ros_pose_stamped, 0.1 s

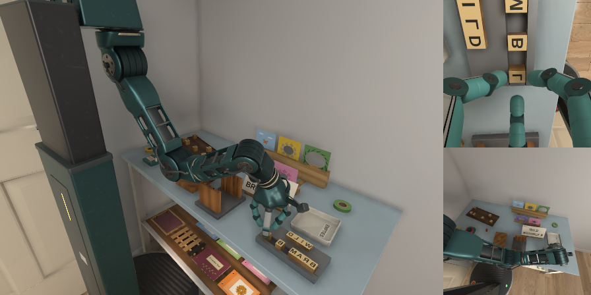R 154 -486 56, -1 -1 -100, -78 63 0, 29, tips 0 -23 153, 20 12 152, -20 11 153. Camera -330 -689 538, 72 55 -42, 62 -79 2
pose: {position: {x: 0.1542, y: -0.4857, z: 0.0561}, orientation: {x: 0.430, y: -0.903, z: 0.001, w: 0.004}}
gripper: {position: 0.0292}
thumb: {thumb_x: 0.0000, thumb_y: -0.0227, thumb_z: 0.1526}
index: {index_x: 0.0200, index_y: 0.0116, index_z: 0.1523}
middle: {middle_x: -0.0198, middle_y: 0.0114, middle_z: 0.1526}

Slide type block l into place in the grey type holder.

pose: {position: {x: 0.1546, y: -0.4850, z: 0.0561}, orientation: {x: 0.435, y: -0.901, z: 0.001, w: 0.000}}
gripper: {position: 0.0291}
thumb: {thumb_x: 0.0000, thumb_y: -0.0234, thumb_z: 0.1525}
index: {index_x: 0.0205, index_y: 0.0121, index_z: 0.1530}
middle: {middle_x: -0.0195, middle_y: 0.0117, middle_z: 0.1527}
